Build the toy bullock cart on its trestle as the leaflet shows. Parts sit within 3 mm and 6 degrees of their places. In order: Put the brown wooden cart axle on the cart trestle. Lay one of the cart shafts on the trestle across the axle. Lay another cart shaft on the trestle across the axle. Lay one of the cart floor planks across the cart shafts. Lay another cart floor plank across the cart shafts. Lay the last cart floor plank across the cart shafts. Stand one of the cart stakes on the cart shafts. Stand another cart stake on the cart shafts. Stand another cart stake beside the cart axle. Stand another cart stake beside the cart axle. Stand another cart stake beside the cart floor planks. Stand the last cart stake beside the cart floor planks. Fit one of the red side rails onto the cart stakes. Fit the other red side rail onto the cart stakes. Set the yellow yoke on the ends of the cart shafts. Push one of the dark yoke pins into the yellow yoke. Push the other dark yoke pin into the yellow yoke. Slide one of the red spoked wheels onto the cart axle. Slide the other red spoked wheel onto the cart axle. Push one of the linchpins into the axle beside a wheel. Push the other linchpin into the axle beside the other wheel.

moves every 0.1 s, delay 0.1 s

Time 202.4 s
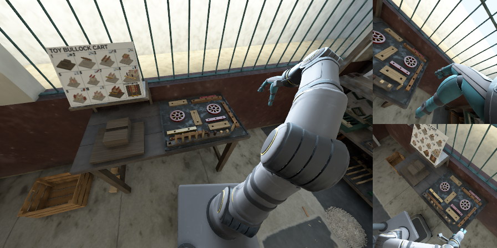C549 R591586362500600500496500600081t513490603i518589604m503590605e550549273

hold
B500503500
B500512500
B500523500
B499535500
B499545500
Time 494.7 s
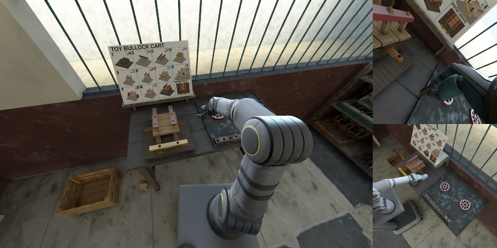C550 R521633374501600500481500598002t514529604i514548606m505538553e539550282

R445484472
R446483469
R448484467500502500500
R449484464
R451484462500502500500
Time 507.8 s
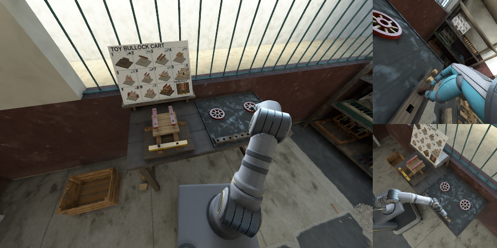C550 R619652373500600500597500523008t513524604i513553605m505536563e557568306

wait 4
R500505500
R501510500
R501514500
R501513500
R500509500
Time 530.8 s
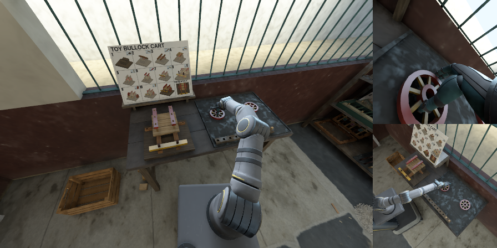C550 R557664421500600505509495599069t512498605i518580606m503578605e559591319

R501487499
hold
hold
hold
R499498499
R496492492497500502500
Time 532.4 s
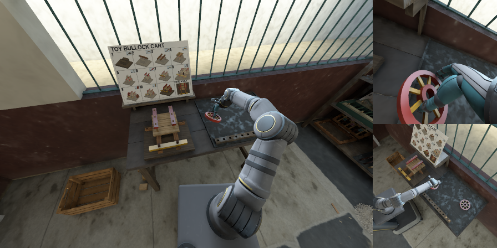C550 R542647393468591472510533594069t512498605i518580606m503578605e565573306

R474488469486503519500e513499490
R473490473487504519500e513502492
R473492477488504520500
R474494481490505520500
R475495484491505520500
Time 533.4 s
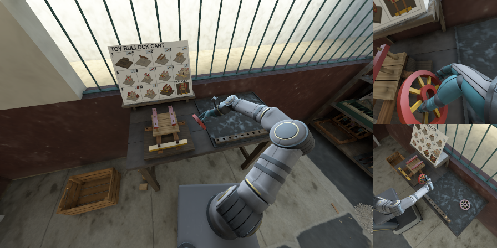C550 R517640374422545457492561579069t512498605i518580606m503578605e576577301

R486511511500510520500
R489515516501511520500
R492518520503511519500
R490522521503511518500
R487524519503511515500
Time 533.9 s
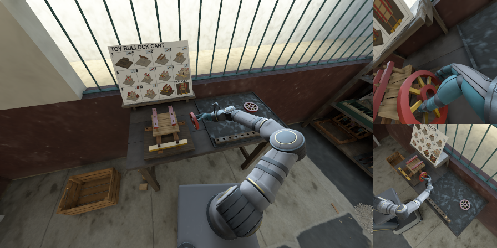C550 R511644380406517470485558580069t512498605i518580606m503578605e584593304

R481523512503509511500
R480519505502506507500
R485512501
hold
R498501500
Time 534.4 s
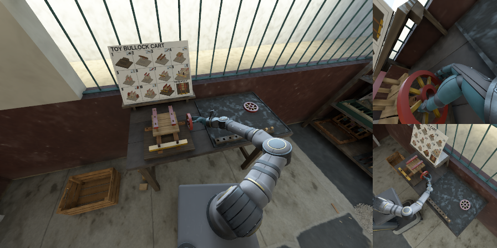C550 R503653386402502481485552584069t512498605i518580606m503578605e585609306

hold
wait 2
Rt502512502i499490501
hold
hold
R497500499
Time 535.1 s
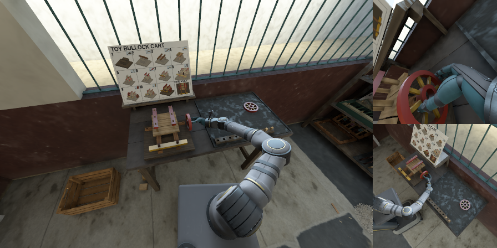C550 R503653386402503482486552584069t513497605i518579606m503578605e585609307

R493500498500500501500
R492500498
R493500499t500513501i499491501
R492499499
R491499498
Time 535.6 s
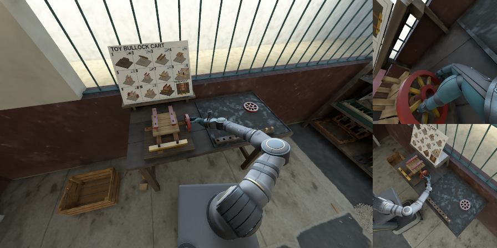C550 R501653385402502482485552584069t513497605i517579606m503578605e584609307

R493499498
hold
hold
hold
R496499499
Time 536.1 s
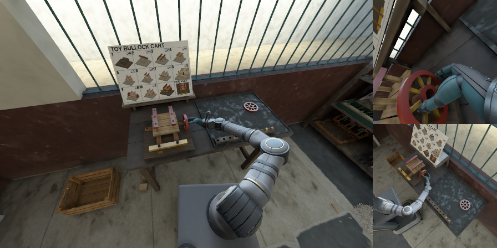C550 R498653385402502482485552584069t512497605i517579606m503578605e584609307

R491499498
R487499497
R487500497
R487500497
R486500497
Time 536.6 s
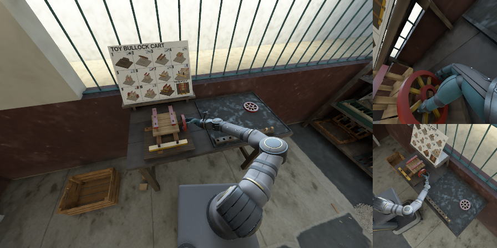C550 R494653384402502482485552584069t512497605i517579606m503578605e583609308

R488499497
R490499498t499512501i500491501m501495500
R493500498
R495500499
hold
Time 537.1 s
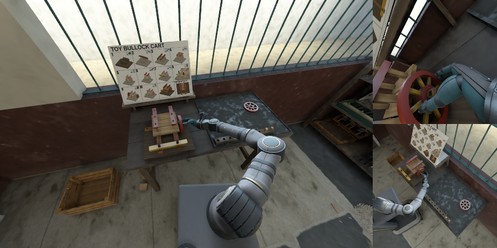C550 R489653383402502482485552584069t511497605i517579606m504578605e582610310

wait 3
Rt502513502m500495500
hold
hold
Rt501507501i500496500m500498500
Rt499500500i500499500m501500500
Rt499499500i500501500m500501500
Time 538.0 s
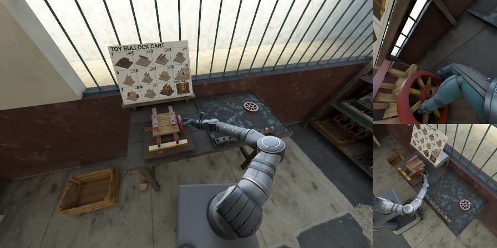C550 R489653383402502482485552584069t512497605i517579606m504578605e582610310

Rt500498500i500502500m500502500
Rt500498500i500502501m500502500
R501500500t500498500i500502501m500503500
R510500502t501496499i500506499m500509500
R519500504t502495499m500509500
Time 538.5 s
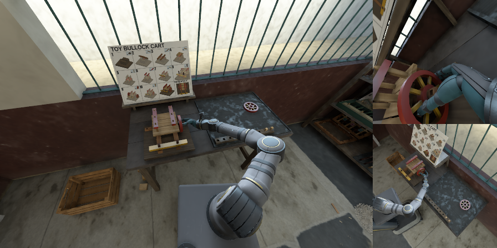C550 R489653382402502482485552584076t511493604i518583606m504581605e582610310

R527498506t502497499
R528494507i500503499
R521481506
R512467503
R504455501e503472492
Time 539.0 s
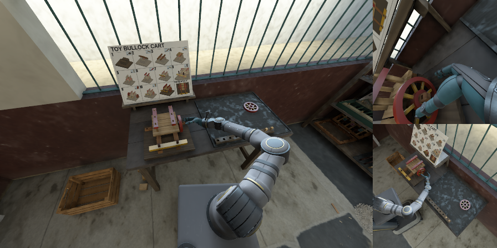C550 R497652385402502482485552584081t513490603i518588604m504589606e584608307

R501451500e501470492
R500455500e500473492
R500464500
R500478500500500500500
hold
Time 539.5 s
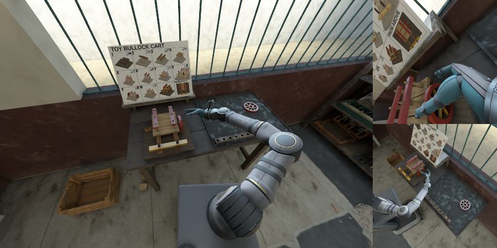C550 R499632385402502482485552584081t513490603i518589604m504590606e584595304

R500497500
R500499500
hold
hold
B507495500
B519487500
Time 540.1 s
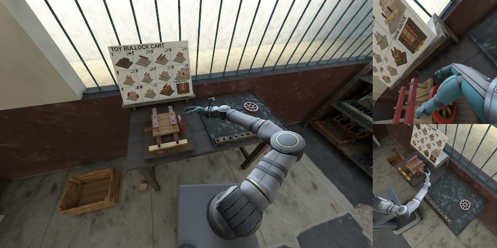C550 R499629385402502482486552584081t513490603i518589604m504590606e584594304

B531478500
B541472500
B547468500
B548467500
B544470500
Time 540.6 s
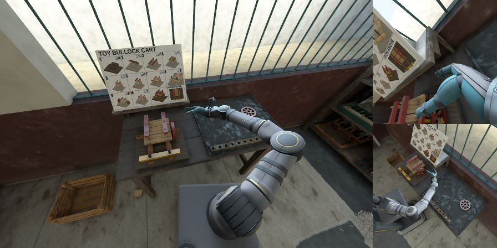C549 R502630387401502484487552584081t513490603i518589604m504590606e586594305

B537475500
B526482500
B513491500
hold
hold
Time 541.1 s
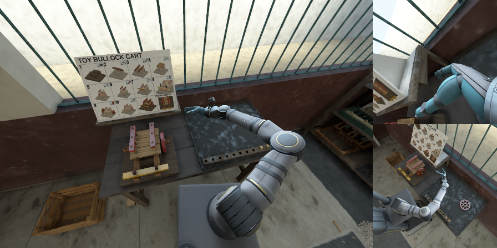C549 R499632387402502481485552584081t513490603i518589604m504590606e584596305

hold
hold
hold
hold
R512499502503502497500
R525498504507503495500
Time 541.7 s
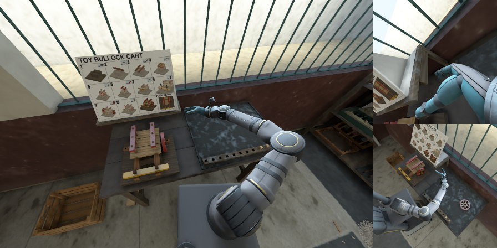C550 R500628386402502482486552584081t513490603i518589604m504590606e584592304

R540502507511505491500
R548507508514506488500
R551511509515507485500
R550511508514508484500
R548511508513508483500
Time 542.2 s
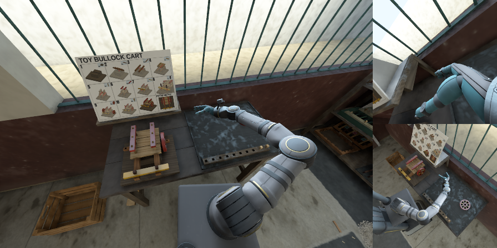C550 R517630389402518492499539592081t513490603i518589604m504590606e589591297

R546510507511508483500
R544510508510507482500
R542509507509507481500
R541510507508508480500
R540509507507508480500
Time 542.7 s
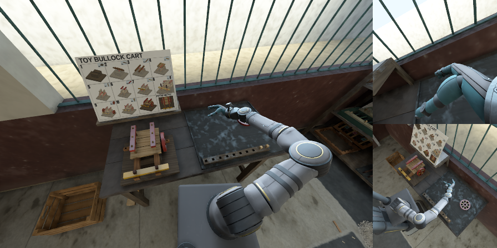C550 R538636393411544508518519596081t513490603i518589604m504590606e592587290

R539509507505508479500
R539509507503508479500
R538509507502508479500
R538509507501508479500
R539509508499508478500
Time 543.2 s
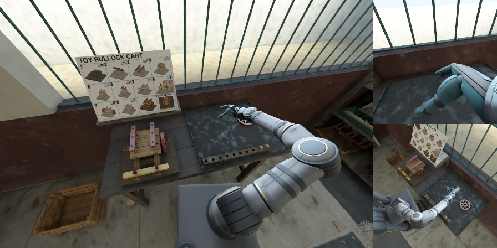C550 R556641396431569522534503594081t513490603i518589604m504590606e588579289

R539509508497508478500
R539510509496508479500
R540510509495508479500
R542510509493508479500
R543510510492508480500
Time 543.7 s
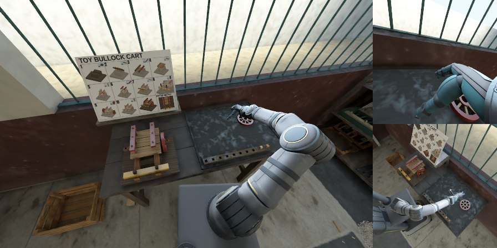C550 R575646400459588526544494590081t513490603i518589604m504590606e578570295

R545511510491508481500
R547512511490508481500
R548513511489507482500
R546513511488507484500
R537515509490506487500
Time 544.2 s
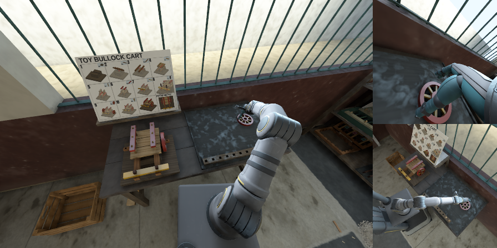C550 R596652404489598516552492585081t513490603i518589604m504590606e566573307

R526515506492505491500
R514512503
R506506501498501497500
hold
hold
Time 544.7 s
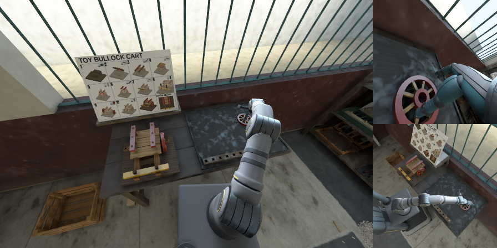C550 R608657406502600505556495582081t513490603i518589604m504590606e563582315

R500500500
hold
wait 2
R500505500
R501510500
R501514500
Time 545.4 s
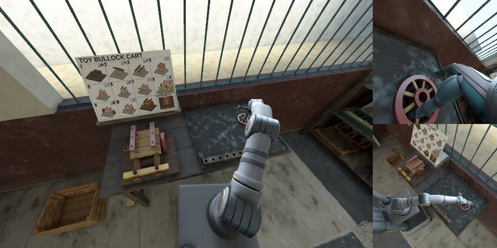C550 R608658406503600505556494582081t513490603i518589604m504590606e563582315

R501514500499501501500
R500513500
R500512500
hold
hold
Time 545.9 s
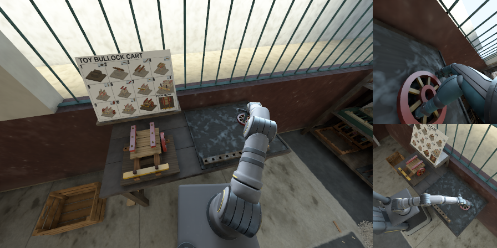C550 R608664406502600504557496582081t513490603i518589604m504590606e563586317

R500500500
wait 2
Rt500510501i500495501m500495500
hold
Ri500495501
Rt500507500i500495500m500496500
Rt500507500i500499500m500496500
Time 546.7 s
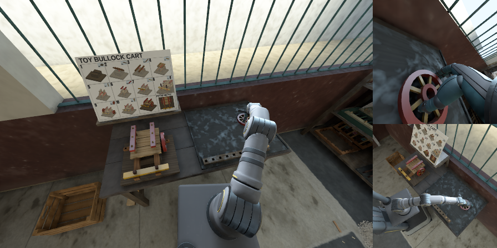C550 R608664406502600504557495582074t513498604i518584605m504585605e564586317

Rt500502500m500496500
Rm500495500
Rt500507500i500493501m500499500
Rt500513500i500490501m500498500
Rt500519500i500488502m500497500
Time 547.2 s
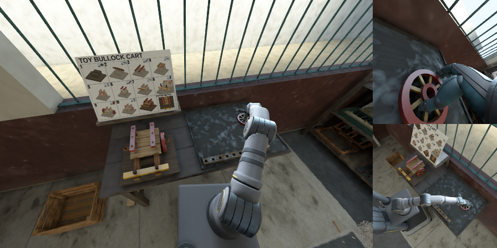C550 R608664406502600504557495582070t513500604i518584605m504582605e564586317

Rt500518500m500496500
Ri500488502m500495500
hold
hold
hold
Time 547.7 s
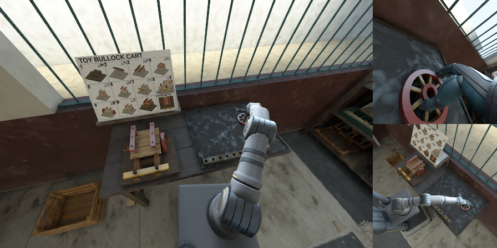C550 R608664406502600504557495582068t512502604i518583605m504582605e564586317

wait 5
R500494500t502517500i499488501
R500484500
R500480500
R500486499
hold
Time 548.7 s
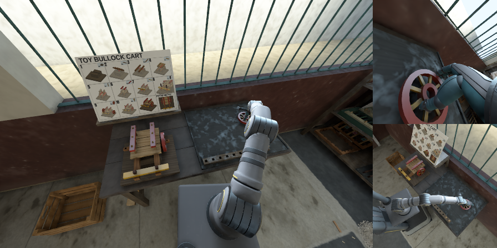C550 R608660406502600504557495582068t513501604i518583605m504582605e563584316

hold
hold
B500503500
B498512500
B495525500
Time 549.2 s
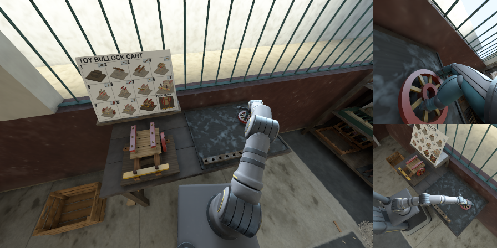C550 R608659406502600504557495582068t513501604i518583605m504582605e563584316

B492538500
B490549500
B488557500
B487562500
B487563500
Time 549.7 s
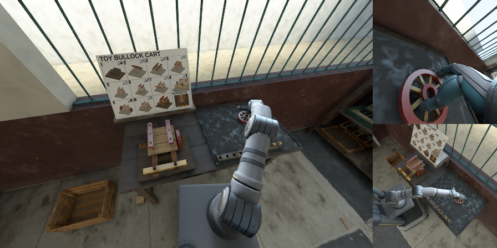C549 R610659404502600504558495581068t513501604i518583605m504582605e566584315

R500499500 B487561500
B488556500
B490548500
B493538500
B495525500
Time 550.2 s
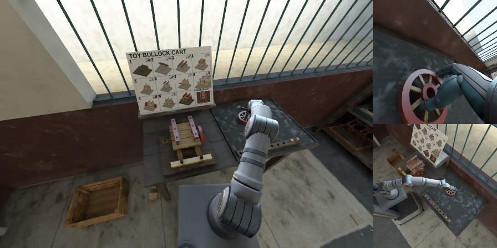C550 R613658405502600504557495582068t513501604i518583605m504582605e568583315

B498511500
hold
hold
hold
hold
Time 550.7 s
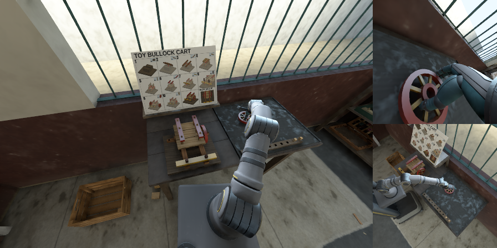C550 R607661401502600504557495582068t513501604i518583605m504582605e562586311

hold
hold
R500486500499499498500
R499470500498498496500
R499453500497496494500
R497443498497495492500
